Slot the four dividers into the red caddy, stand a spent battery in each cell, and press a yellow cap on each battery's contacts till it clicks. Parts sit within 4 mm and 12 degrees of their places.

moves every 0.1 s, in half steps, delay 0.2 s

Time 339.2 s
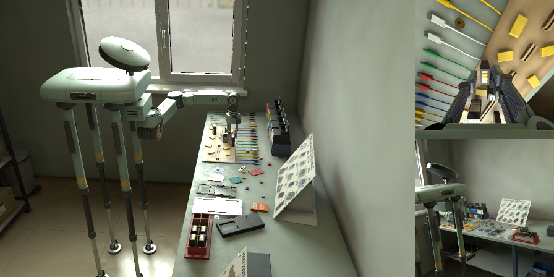C527 R541740726500600500407500463031e452686739

hold
hold
hold
R500498500500500500495
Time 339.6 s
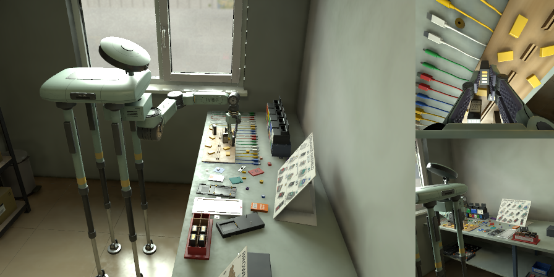C527 R541740726500600500407500463019e452686739

hold
hold
R500500500
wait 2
R500480500
R500456500
R499424498
R496408491501502502500
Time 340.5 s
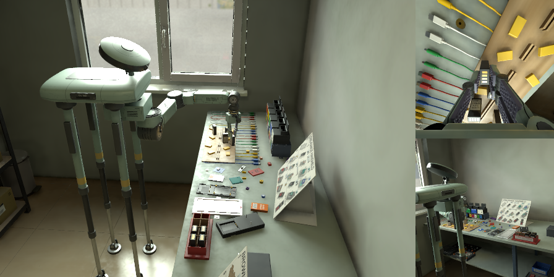C527 R541734726500600500407500463019e452684738

R490412452502504499500
R483438412500504500500
R475468387501506502500
R472490375499508503500
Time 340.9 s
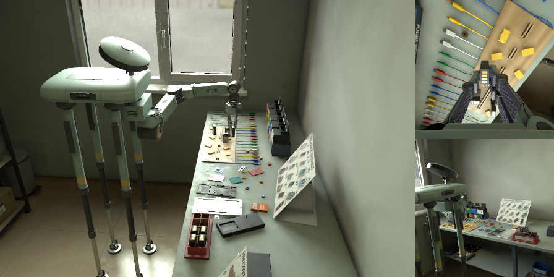C527 R539719716501600501406501465019e453674736

R472500369498508501500
R472502369498508501500
R471500372498508501500
R472500369498508501500
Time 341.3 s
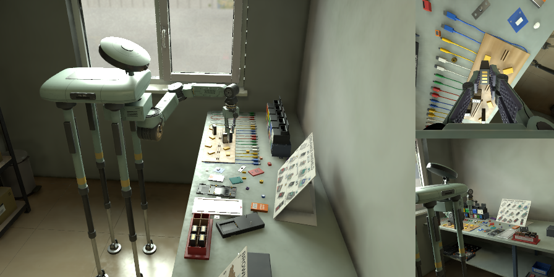C527 R533717689500600501405500470019e457671734

R472500369498510501500
R473500371500510500500
R473500371498510501500
R472500369498510501500
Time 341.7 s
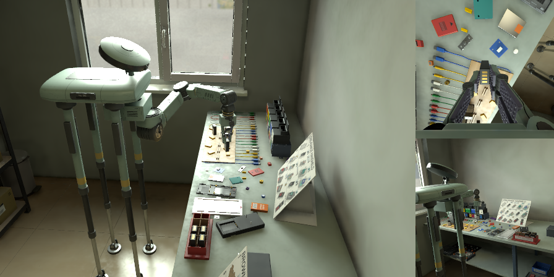C527 R528717661500600501403500477019e468667727

R471500367498510501500
R473500371499510498500
R472498369498512501500e581508423
R473498371498512501500e583520416
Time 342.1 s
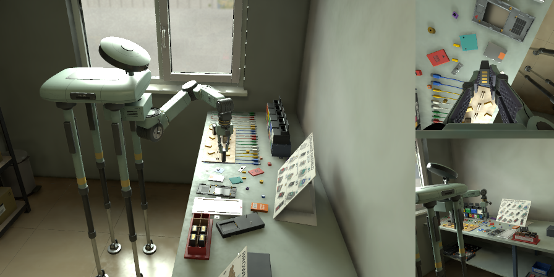C527 R522717633500600501401500484019e483662714

R473500371498510501500e574506404
R471500367499510498500
R470500370499510498500
R474500373498510501500e550508388
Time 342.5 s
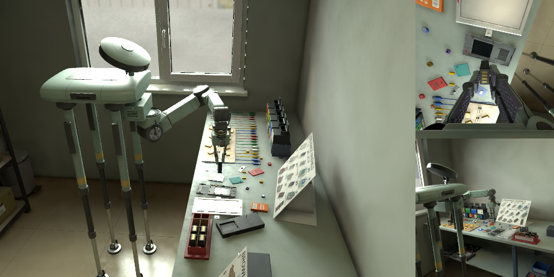C527 R516717605500600501400500492019e499663693

R474498375498510501500e548526382
R474500373498508501500e536518378
R472500374497508499500
R473498371497508499500
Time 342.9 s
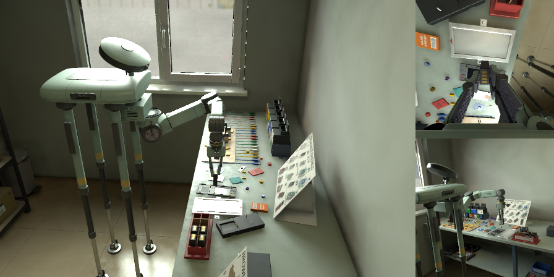C527 R510717578499600501400499499019e508665667

R473498371499508498500
R474500373499508498500
R474500373497506499500
R476500380497506499500
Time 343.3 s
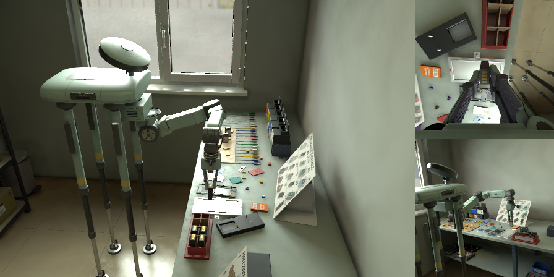C527 R504717550500600501400499506019e508665639

R480504400
R485508424
R492512452
R500516478
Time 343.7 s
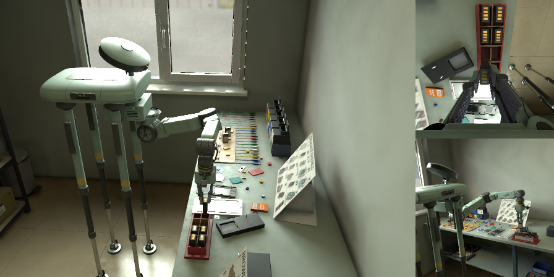C527 R499718528500600501400499508019e502667617

R503512492
R502504499
hold
hold
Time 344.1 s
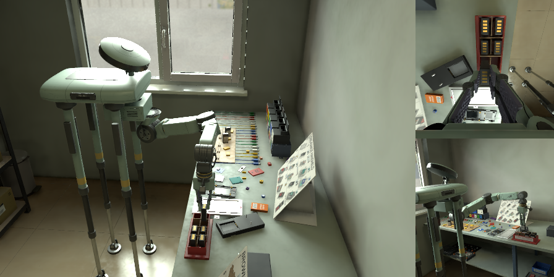C527 R498720525500600500400500508019e502669615

hold
R500506500
R500514500
R500526500
R500534500
R501544502
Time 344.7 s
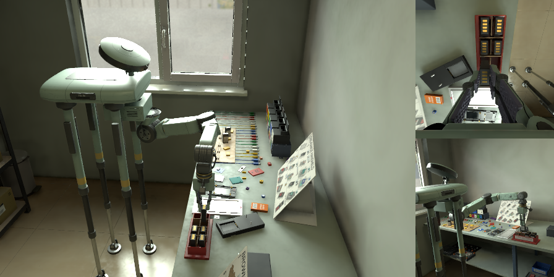C527 R498722525500600500400500508019e502670615

R501548502
R500546500
R500540500
R500532500
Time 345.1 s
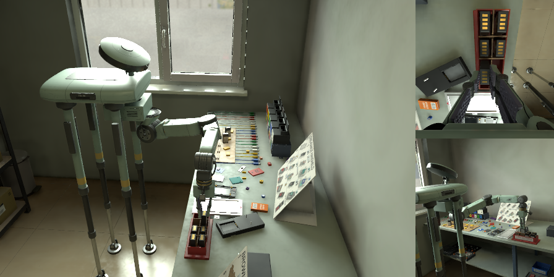C527 R498732525500600500400500508019e504674615

R500520500
R500512500
R500508500
R500504500
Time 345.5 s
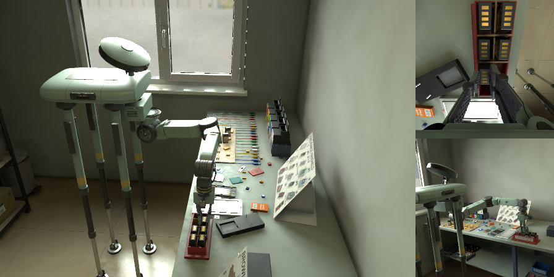C527 R498738525500600500400500508019e504677615

R500502500500500500510
R500500500500500500504
hold
R500500500
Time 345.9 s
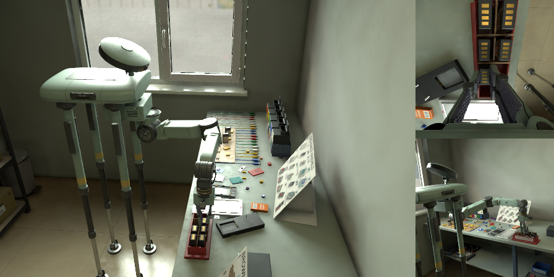C527 R499739525500600500400500508021e504677615

hold
hold
R500482500
R500460506500498500500
R505446535500492500500
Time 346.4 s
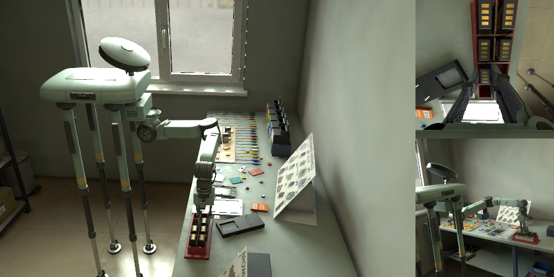C527 R499738525500600500400500508024e504677615

R509446567500484500508
R514464600500478500500
R517484620500474500500
R518496628501472502500
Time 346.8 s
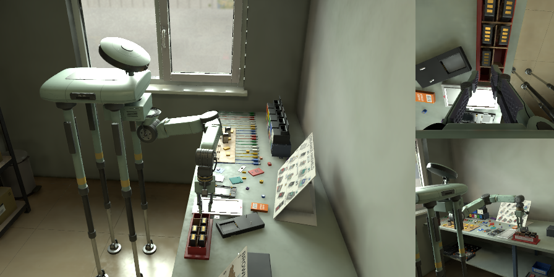C527 R501727542501600500400501495032e507670628

R517500631501470502500
R518500633501466502500
R517500631503464501500
R517500631503462501500e482494628
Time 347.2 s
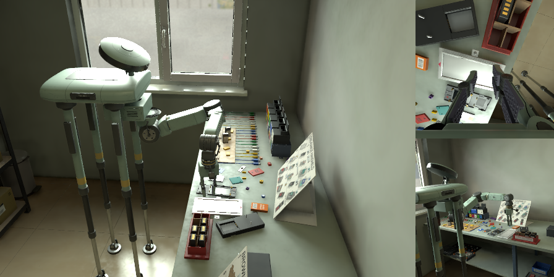C527 R504727566500600499403500476032e510666656

R516500629501462502500
R517500631501462502500
R518500633503460501500
R519500630503458501500
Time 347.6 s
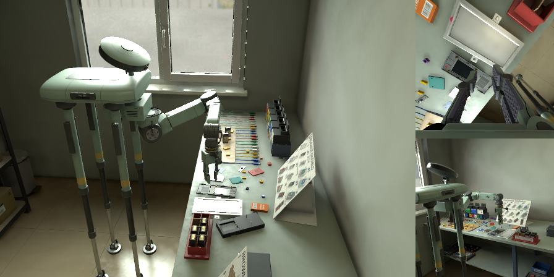C527 R507727594500600499414500450032e503665685

R519500630503458501500
R516500629501458502500
R518500633501458502500
R518498633502458499500
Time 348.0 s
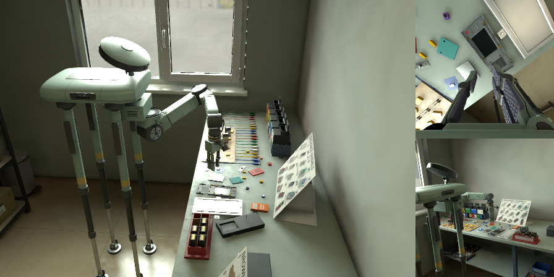C527 R511727621500600499433500426032e488664709

R517498631502460499500e408512577
R518500626503460501500
R518500628501460502500
R519500630500462500500
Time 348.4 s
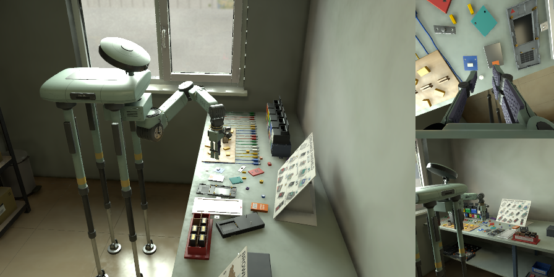C527 R515727653500600500462500408032e468667727

R519498630502464499500
R517498631503464501500
R517500631503464501500
R518500628502468499500
